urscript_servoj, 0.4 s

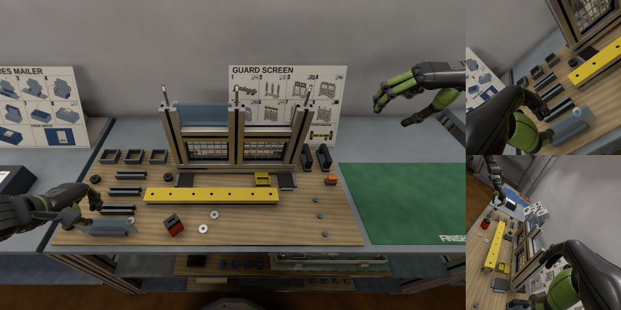R joints 82 75 -65 85 135 -76 -60, 464 -340 344, 12 32 -94, 33 88 34, 53, tips 15 13 124, 23 81 125, 6 80 125, -10 40 66, -21 39 60. L joints 52 98 -79 137 38 -45 63, 341 352 128, 1 0 -100, -100 0 -1, 21, tips 15 -29 124, 24 -65 125, 7 -65 126, -10 -40 66, -21 -39 60. Torso joints 459. Base. Head 0 49. Camera 100 0 625, 66 0 -75, 0 -100 0
servoj([1.4232, 1.3169, -1.1383, 1.4833, 2.3618, -1.3298, -1.0450]) # right
rq_move(114) # right
set_thumb([0.015, 0.013, 0.124]) # right
set_index([0.023, 0.081, 0.125]) # right
set_middle([0.006, 0.080, 0.125]) # right
set_ring([-0.010, 0.040, 0.066]) # right
set_little([-0.021, 0.039, 0.060]) # right
servoj([0.9142, 1.7130, -1.3839, 2.3900, 0.6591, -0.7800, 1.0986]) # left
rq_move(200) # left
set_thumb([0.015, -0.029, 0.124]) # left
set_index([0.024, -0.065, 0.125]) # left
set_middle([0.007, -0.065, 0.126]) # left
set_ring([-0.010, -0.040, 0.066]) # left
set_little([-0.021, -0.039, 0.060]) # left
set_torso([0.459])
set_base([0.000, 0.000, 0.0000])
set_head([-0.0004, 0.8493])

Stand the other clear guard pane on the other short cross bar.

rq_move(113) # right
set_little([-0.021, 0.040, 0.059]) # right
servoj([0.8655, 1.6574, -1.4483, 2.3439, 0.5086, -0.7479, 1.1873]) # left
set_thumb([0.015, -0.030, 0.124]) # left
set_base([0.000, 0.000, 0.0002])
